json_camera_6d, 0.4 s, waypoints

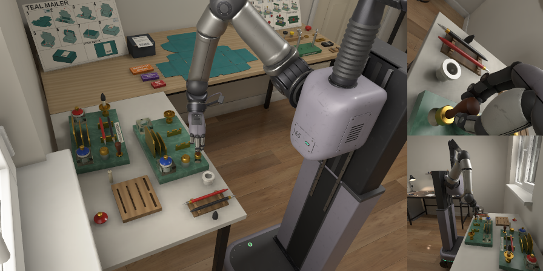R -16 34 1123, -6 76 65, 4 65 -76, 13, tips 13 25 104, 20 51 106, 5 51 105, -8 35 47. Base. Camera 854, 6 -76 -65
{"arm": {"position": [-0.016, 0.034, 1.123], "rotation": [0.997, 0.021, 0.071, 0.040, 0.653, -0.756], "gripper": 0.013, "thumb": [0.013, 0.025, 0.104], "index": [0.020, 0.051, 0.106], "middle": [0.005, 0.051, 0.105], "ring": [-0.008, 0.035, 0.047]}, "base": [0.000, 0.000, 0.000]}

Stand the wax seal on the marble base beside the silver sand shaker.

{"arm": {"position": [-0.016, 0.047, 1.134], "rotation": [0.997, 0.022, 0.072, 0.040, 0.653, -0.756], "gripper": 0.000, "thumb": [0.014, 0.034, 0.102], "index": [0.019, 0.046, 0.104], "middle": [0.005, 0.047, 0.104], "ring": [-0.008, 0.035, 0.048]}, "base": [0.000, 0.000, -0.001]}
